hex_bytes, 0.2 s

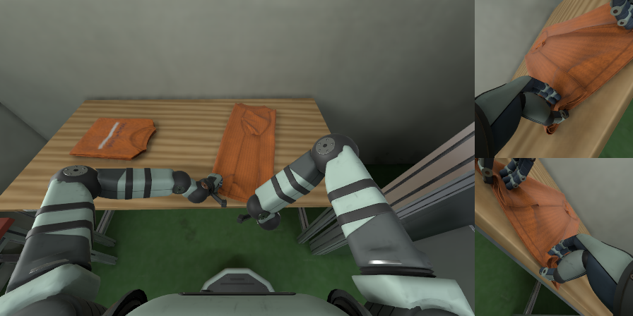R 86 674 303, 1 99 16, 4 -16 99, 25, tips 13 21 105, 18 58 105, 3 58 105, -10 56 102. L -82 673 360, 4 100 8, -27 9 -96, 23, tips 12 -19 105, 18 -54 106, 3 -55 105, -11 -56 102. Base. Head 0 52. Camera 687, 0 79 62, 100 0 0

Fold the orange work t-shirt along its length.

80480E808800800800BD18007D38018007D88028007E18058007DC8018037EB801800800800DA58017DE8028018317FC7FF8257FF800827800800800800800800
